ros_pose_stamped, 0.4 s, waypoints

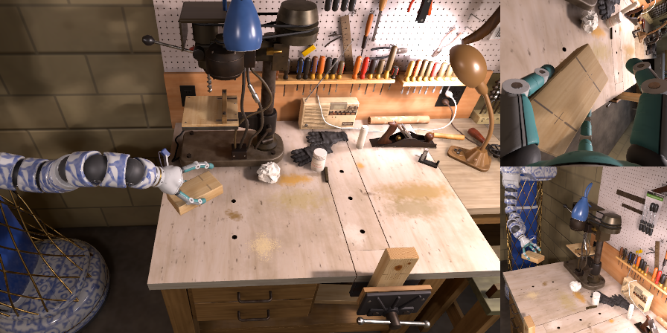R 884 -224 221, 66 39 -64, 72 -58 39, 108, tips 0 -57 148, 66 38 147, -43 32 150. Camera 996 -1014 1027, 5 73 -68, 100 -5 2
pose: {position: {x: 0.8843, y: -0.2245, z: 0.2208}, orientation: {x: -0.781, y: -0.459, z: -0.424, w: 0.001}}
gripper: {position: 0.1084}
thumb: {thumb_x: 0.0000, thumb_y: -0.0568, thumb_z: 0.1485}
index: {index_x: 0.0655, index_y: 0.0379, index_z: 0.1468}
middle: {middle_x: -0.0433, middle_y: 0.0324, middle_z: 0.1502}

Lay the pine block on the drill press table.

pose: {position: {x: 0.8243, y: -0.1612, z: 0.2572}, orientation: {x: -0.724, y: -0.546, z: -0.418, w: 0.050}}
gripper: {position: 0.0934}
thumb: {thumb_x: 0.0000, thumb_y: -0.0386, thumb_z: 0.1474}
index: {index_x: 0.0654, index_y: 0.0375, index_z: 0.1470}
middle: {middle_x: -0.0290, middle_y: 0.0142, middle_z: 0.1494}
